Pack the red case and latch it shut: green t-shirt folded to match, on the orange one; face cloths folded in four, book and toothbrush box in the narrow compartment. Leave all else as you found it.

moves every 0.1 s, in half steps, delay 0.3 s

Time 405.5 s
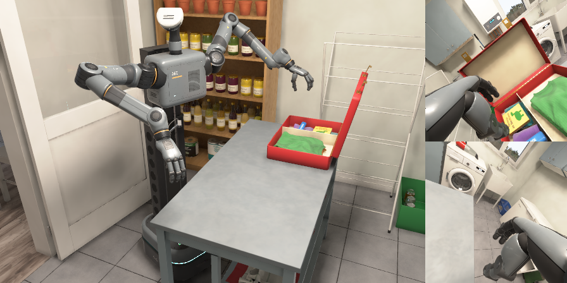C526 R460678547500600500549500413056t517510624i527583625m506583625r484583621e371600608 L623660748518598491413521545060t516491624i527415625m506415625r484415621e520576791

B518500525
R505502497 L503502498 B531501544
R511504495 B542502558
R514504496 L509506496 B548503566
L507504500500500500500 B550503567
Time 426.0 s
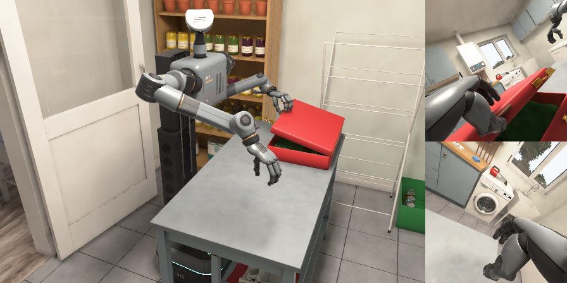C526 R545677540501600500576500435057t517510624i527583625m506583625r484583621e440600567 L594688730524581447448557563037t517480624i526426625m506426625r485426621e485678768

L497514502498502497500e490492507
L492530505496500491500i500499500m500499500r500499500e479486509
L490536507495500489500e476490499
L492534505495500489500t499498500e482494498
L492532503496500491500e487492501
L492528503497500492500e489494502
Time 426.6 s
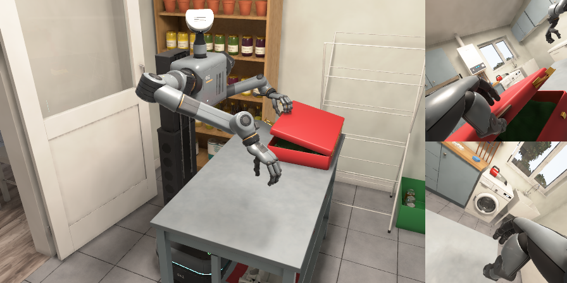C526 R545678540501600500576500435057t517510624i527583625m506583625r484583621e440600567 L593692730527580446450559563039t517481623i526426625m506426625r485426621e483677769

L495524503497500492500e492494503
L497522502498500494500e496494505
L497518502498500494500t500497500e497494507
L497518502e499496506
L498516501500500496500e501500502
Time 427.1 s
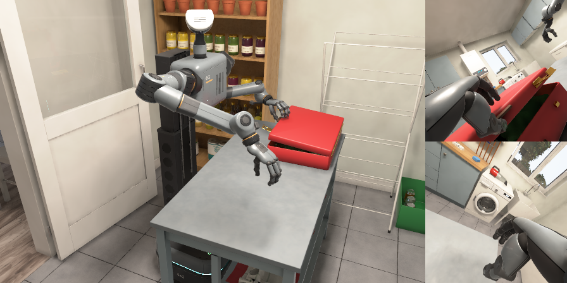C526 R545677540501600500576500435057t517510624i527583625m506583625r484583621e440600567 L591700731534575443455566561040t516482623i526425625m506425625r485425621e479675768

L498512501e501502497
L498510501t499496500
L500508500501502497500
L500508500e502498503
L500508500e501494509
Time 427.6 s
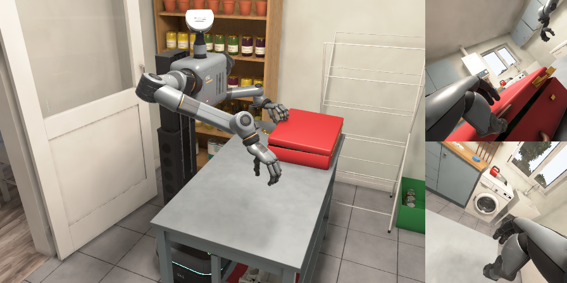C526 R545677540501600500576500435057t517510624i527583625m506583625r484583621e440600567 L591705732537573443458568560040t517482624i526425625m506425625r485425621e478675769

L500508500500500500500e500496507
L500508500501500497500e499498503
L500506500e500496504
L502504499e502494511
L502502499t499496499e501496509
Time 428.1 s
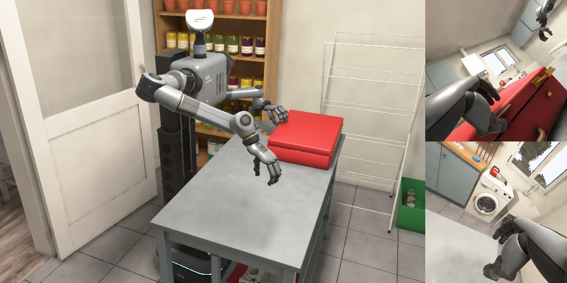C526 R545677540501600500576500435057t517510624i527583625m506583625r484583621e440600567 L590707732537573442459569560040t517482624i526425625m506425625r485425621e479674769

Le500498504
L500500500
hold
hold
L500502500
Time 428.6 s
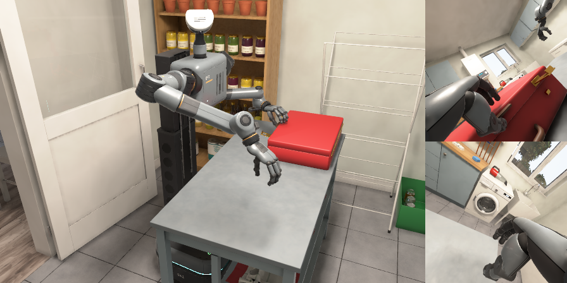C526 R545677540501600500576500435057t517510624i527583625m506583625r484583621e440600567 L590708732538572443460569560039t517481624i526425625m506425625r485425621e479673771

L500508500
L500514500t500498500
L500520500
L498520501t501502500
L498518501t501503500
L498518501m500503500
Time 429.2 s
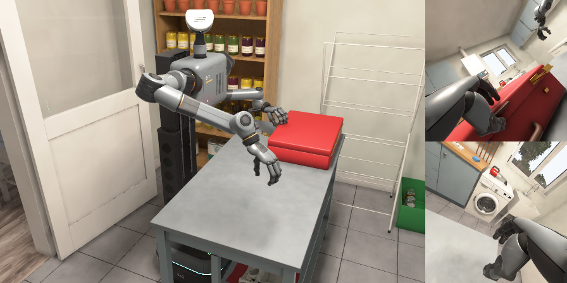C526 R545677540501600500576500435057t517510624i527583625m506583625r484583621e440600567 L590710732538572442460569560036t516478623i526425625m506425625r485425621e479674770

Lm500505500
Li500504499m500507499
Li500505499m500508499
L502516499i499506499m500509499
Lm500510499
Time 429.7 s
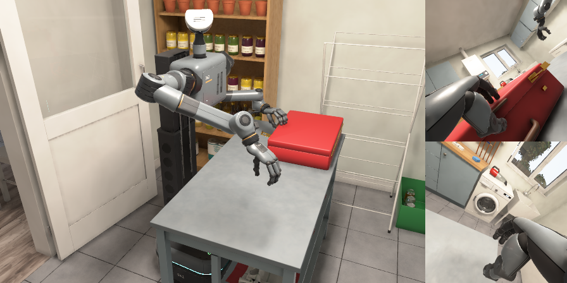C526 R545677540501600500576500435057t517510624i527583625m506583625r484583621e440600567 L590712732539571442461570560043t517481623i526422625m506420625r485424621e479675769

Li499506500r500501500
Li499507499m500511499
Lm500512499
Li499508499m500513499
Lm500513499
L500518500m500514499
Lm500514498
R506500506t500502500i500498500m500498500r500498500 Li499507500m500514498
R518500529500496500500t500505500m500499500
R531502556500494500500t500503500m500498500 L500518500m500515497
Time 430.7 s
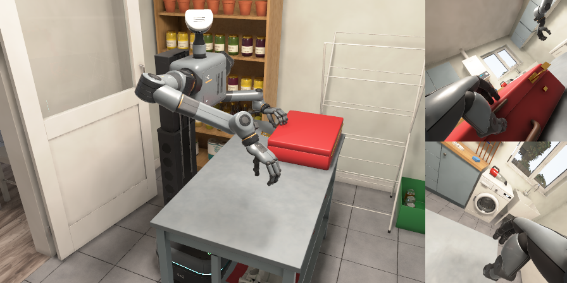C526 R545677540501600500576500435057t517510624i527583625m506583625r484583621e440600567 L590711732540570441462571559041t517481623i526425624m506422625r485425621e480675769

R537502571500492500500t500505500i500498500r500498500 Li499507499m500515497
R537502571500492500500t501511498i499493499m500496499r500496500 Lm500515497
R538502570500492500500t500502500i500496500m500496500 Lm500515497
R537504569500492500500t500507500i500495500r500496500 L498518501m500516496
R536504570499492498500t499498501i500499501r500498500
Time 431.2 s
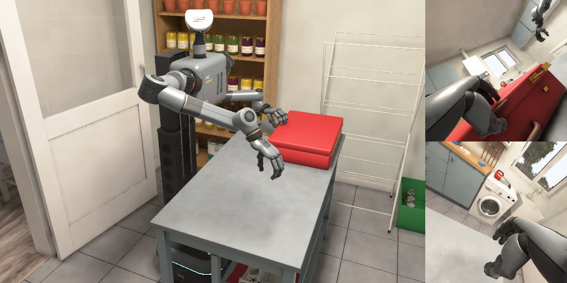C526 R550678552501600500579499438049t517515624i527581625m506581625r484581621e443601566 L590711732540570441462571559040t517481623i526426625m506423625r485425621e479675769

R537504571499492498500t500501500i500498500m500499500r500496500
R537504571499494498500t501510498i499493499m500495499e545506492 L499518503m500516496
R535504573499494498500t500502500i500496500m500495500r500496500e545508492
R536504570497494499500m500495500r500497500e548514493 L498516501i500505499
R534508571500492500500t500501500i500498500m500499500r500496500e549518495
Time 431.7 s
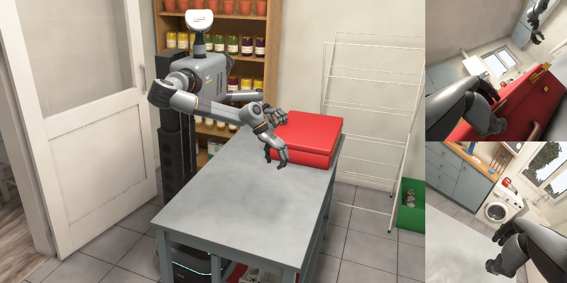C526 R559678570502600499583498444039t517520624i526575625m506577625r485575621e451605563 L590711731540571441462571559040t517481623i526426625m506424625r485425621e479675769

R534506571499492498500t500500501i500498500m500499500r500498500e554516498 Lm500516495
R534506571499494498500t500503500i500497500m500499500r500496500 Lm500516495
R534506571499494498500t501512497i499492498m500496499 L498518504i500504499
R534506571499494498500t500503500i500496500m500496500r500496500 L498518504i500503499m500516495
R534506571499494498500m500496500
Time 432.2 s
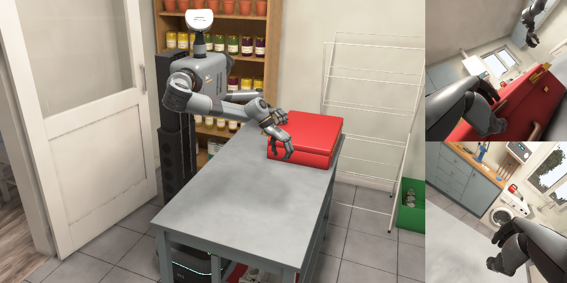C526 R567680589503600498586496449030t517524624i526570625m506572624r485571621e464608562 L590711731540571442462571559039t517481623i526427625m506425625r485425621e480675769

R532506572498494497500t499498501i500500501m500497501r500497500e564514514 Lm500517495
R531506573498494497500m500496500 Li500503500
R528508577498494497500t500506499i500496499m500499500r500497500 Li500502500
R523508583498494497500t500501500i500498500m500498500
R518510586497494495500t500503500i500498500m500499500r500497500
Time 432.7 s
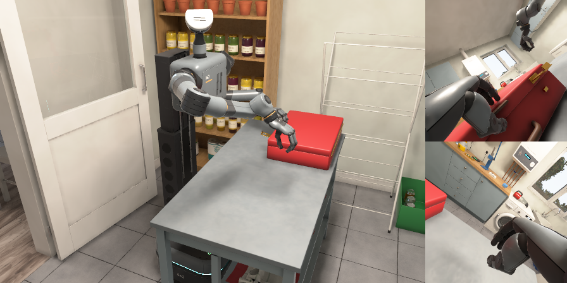C526 R575681608506600497589493454021t517529623i525565625m506567625r486566621e481613564 L590711731540571442462571559039t517481623i526427624m506425624r485425621e480675769

R514510588497496495500t501511497i499494498m500496499e566520531 Li500502500
R508512590498496494500t500503500i500497500m500496500r500497500e563518535
R505512592498494494500t500498500i500501500m500500501 Li500501500
R503512593498494494500t500502500i500498500m500499500r500497500 Lm500518495
R499514591497496495500t500498501i500500501m500498500 L498516504
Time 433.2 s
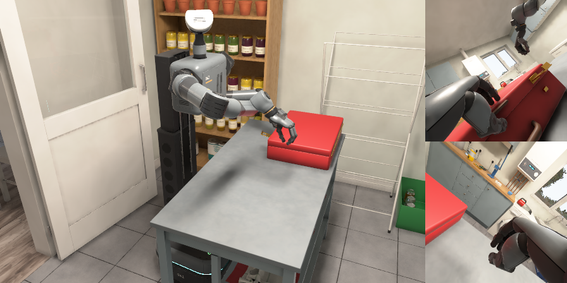C526 R580684631510599495590489459008t517537622i525559623m506563624r486562621e498619570 L590711731540571441462571559039t517481623i526426624m506424625r485425621e480675769

R497514590496496493500t500499500i500501500m500499499r500497500e555526552
R494514587497494492500t501509497i500495498m500496498e551518553
R494514583498496494500t500502501i500496500m500496500r500496500
R492514576500496496500i500498501m500497501r500495500
R494516571498496497500t499498502i500499501m500498501r500495500 Lm500519495
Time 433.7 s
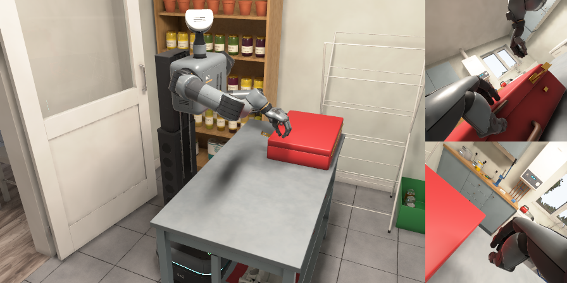C526 R579687655516598493591482463009t517535623i525560624m506561624r486558621e513626583 L590711731540571442462571560039t517481623i526426624m506424625r485425621e480675769

R493516566498496497500t500503500i500496500m500496500
R492516565500498496500t500505500i500495500m500495500e526518552 Li500501501
R491516560500498496500m500495500e524514551
R490516559498496497500t500505498i500497498m500499499e521514551
R489518557498496497500t502516494i499490496m500496498e517516548 Lm500519494
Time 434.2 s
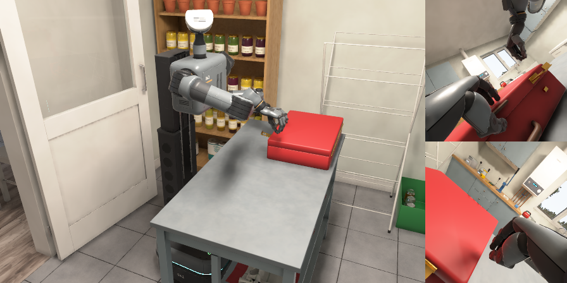C526 R577691674521597492592478467000t517539623i524554625m506555624r487552621e524632598 L590711731540571442462571560039t517481623i526426624m506425625r485425621e479675769

R489516557500498496500t502519493i499489496m500495498 Li500500499
R488516555500498496500t501509497i499493498m500498499
R485518555t501502499i500497499m500500501
R485520550498498497500t501501499
R485520550i500498499 Lm500520494
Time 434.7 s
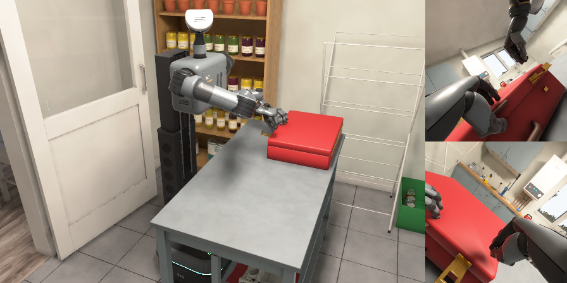C526 R573695690525596491591474469000t516544623i524553625m506552624r487552621e529637612 L590711731540571441462571560039t517481623i526426625m506424625r485425621e480675769

R483520547501498497500m500499499e498526542
R481520544501498497500e491540537
R479520542499498498500e482550535
R479520537499498498500e481546534 Lm500520493
R486512523e489526519
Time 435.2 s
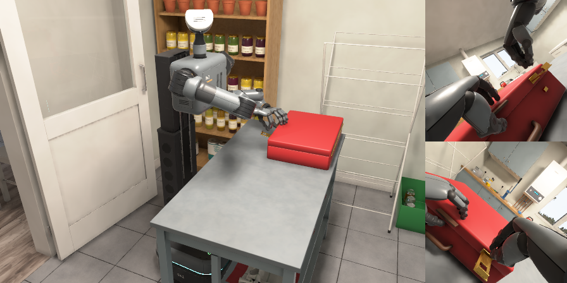C526 R569700703528596491591471471000t516542623i524553625m506552624r487552621e530643624 L590711731540571441462571560040t517481623i526425624m506425625r485425621e480675769

hold
R503502501
R503502501500500500500
R500502500
R494502494e495508492 Li500500501
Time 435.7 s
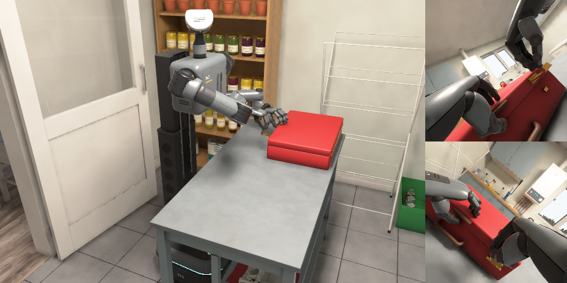C526 R565703709529595491591470472000t516542623i524553625m506552624r487552621e526651631 L590711731540571441462571560039t517481623i526426624m506425625r485425621e480675769

R490504488e490516485
R487508484e487520484
R488510489e487520487
R491510494e486520493
R493512497499500498500e487520494
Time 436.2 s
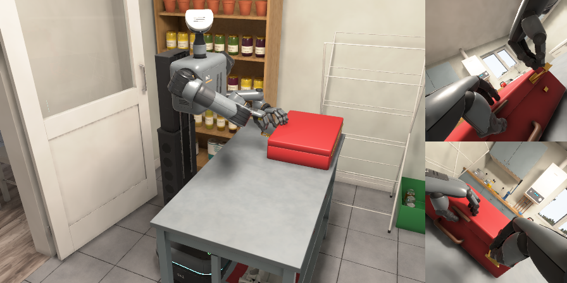C526 R563704707529595491591469472000t516542623i524553625m506552624r487552621e525653629 L590711731540571441462571560039t517481623i526425625m506425624r485425621e480675769

R494516499t501508497i500495498m500499499e488520500 Li500501499
R497518502498500497500t503519493i499488496m500495498e486522504
R497520502500500496500t504528486i499483492m500492496e486520504 Lm500520494
R497522502500500496500t505528486i499482491e486520504
R499522503498500494500r500496500e485520507
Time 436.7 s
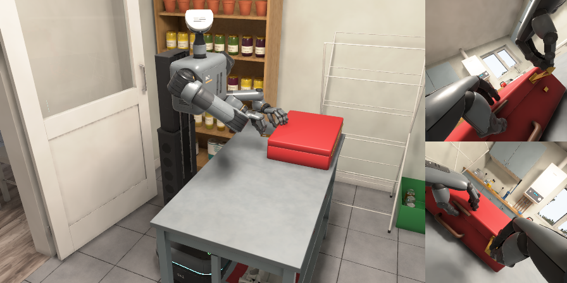C526 R561707705530595490591468472000t516543623i524552624m506552624r487552621e522658627 L590711731540571441462571560039t517481623i526425625m506425624r485425621e480675769

R499522503498500494500i499483492e485520507
R501522502498500494500e487518506
R501522502497500492500t505524487e487518506
R503520501497500492500t504517491i499487494m500494497e485516507
R503520501497500492500t503510495i499492497m500496498e484516505
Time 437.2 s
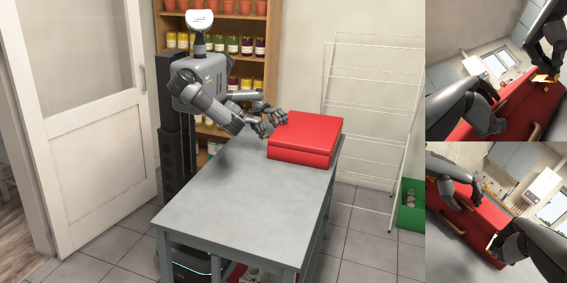C526 R560713705535593489589463472000t515547622i524552625m506553625r487548621e518664628 L590711731540571441462571560039t517481623i526425624m506425624r485425621e480675769

R504518500497500492500t502502499i500496499m500498499e486516504
R504518500497500492500t501497500i500499500m500499500e486516504
R504516500498500494500i500499500e486514504
R507514500497500495500m500498499e488514503
R507512500497500495500e488514503
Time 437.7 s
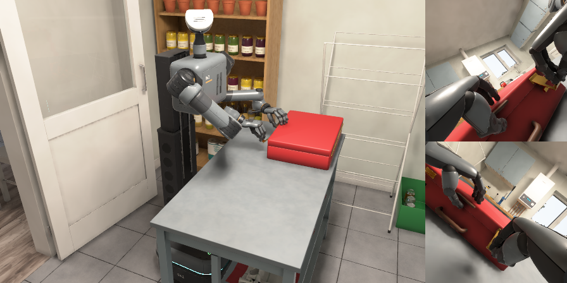C526 R562717705543589487585455473000t515545622i524553625m506554625r487548621e514668630 L590711731540571441462571560039t517481623i526425624m506425624r485425621e480675769

R504510500500500496500e487512501
R506510498500500496500t501504499i500497499m500495498e487512499
R506510498e488512500
Rt501501500i500499499m500496498e493508500
Li500500501
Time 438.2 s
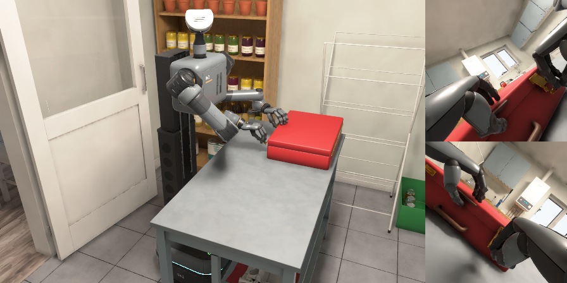C526 R563720704547587485583451474000t515542622i524553625m506556626r487548621e511672630 L590711731540571441462571560039t517481623i526425624m506425624r485425621e480675769

hold
Rm500495498
Rt501501500
R497500502
R493500504e488510500 Li500501499
R492500505i500498500r500504500e483514499
